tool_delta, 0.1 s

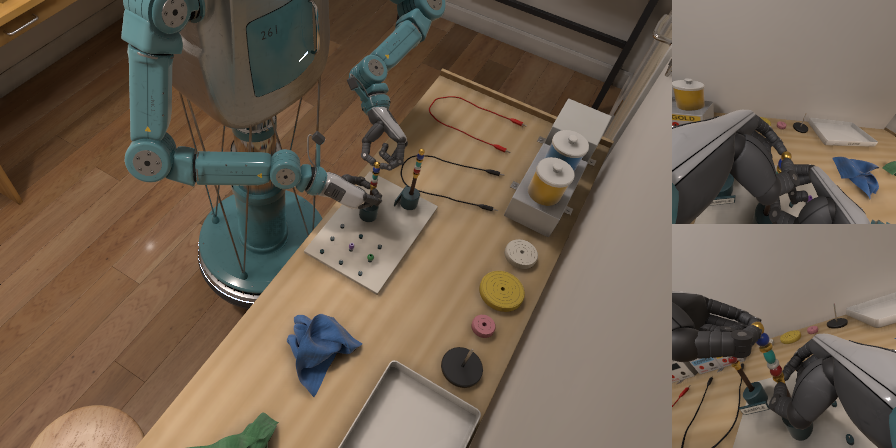R 143 1026 847, 70 50 51, 59 0 -81, 1, tips 18 34 107, 19 54 108, 7 45 62. L 138 945 840, -35 56 -75, -90 1 43, 2, tips 18 -34 106, 18 -57 107, 7 -45 63. Base. Camera 1133, 4 81 59, 100 -5 0

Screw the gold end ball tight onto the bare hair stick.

R500499500500500500499t501514492i503487492m500500500 L500501500489500507498t500494497i501505497m500500501 B500500500
